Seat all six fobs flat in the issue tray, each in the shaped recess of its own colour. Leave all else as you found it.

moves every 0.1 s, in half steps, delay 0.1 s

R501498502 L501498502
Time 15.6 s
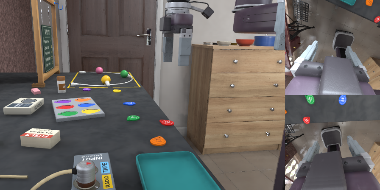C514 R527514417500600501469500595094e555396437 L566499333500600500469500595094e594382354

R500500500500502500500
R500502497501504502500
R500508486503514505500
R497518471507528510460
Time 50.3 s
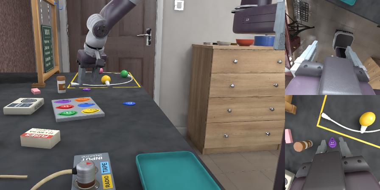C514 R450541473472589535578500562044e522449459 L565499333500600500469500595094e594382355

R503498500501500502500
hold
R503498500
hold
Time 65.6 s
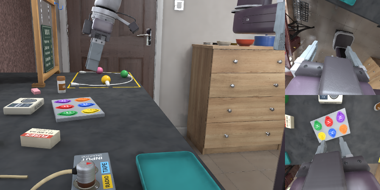C514 R467519413475597492472501596044e533422440 L565499333500600500469500595094e594382355

hold
hold
hold
hold
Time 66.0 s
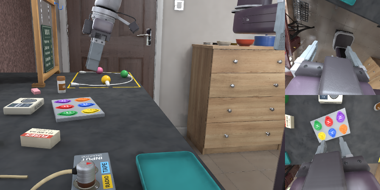C514 R467519413475597492472501596044e533422440 L565499333500600500469500595094e594382355

hold
hold
hold
hold
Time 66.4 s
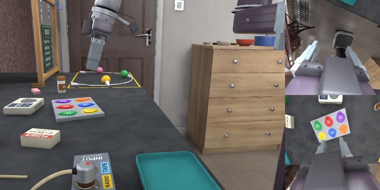C514 R467519413475597492472501596044e533422440 L565499333500600500469500595094e594382355

done
